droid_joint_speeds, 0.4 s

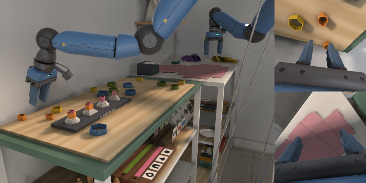R joints 7 29 85 0 -114 -7, 591 -276 152, 0 0 -100, 0 100 0, 94. L joints 63 30 68 8 -79 -21, 382 745 81, 27 24 -93, -67 74 0, 36. Torso joints 773. Base. Camera -490 789 335, 86 -43 -28, -45 -89 -2

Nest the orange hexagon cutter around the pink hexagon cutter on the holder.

[0.00, 0.00, 0.00, 0.00, 0.00, 0.00, 0.00, -0.16, 0.30, -0.77, -0.63, 0.74, 1.53, 0.61, 0.000, 0.000, 0.000, 0.000]
